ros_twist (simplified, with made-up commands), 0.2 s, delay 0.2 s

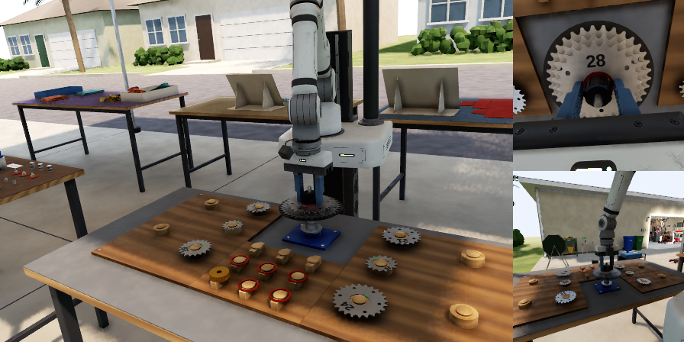R 500 89 101, 0 1 -100, -20 -98 -1, 42. Base. Camera 1446 383 514, -86 -40 -32, -39 92 -9

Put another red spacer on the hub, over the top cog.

twist: {linear: {x: -0.004, y: 0.000, z: -0.001}, angular: {x: 0.00, y: 0.00, z: 0.00}}
gripper: {position: 0.057}
cmd_vel: {linear: {x: 0.000, y: 0.000}, angular: {z: 0.00}}
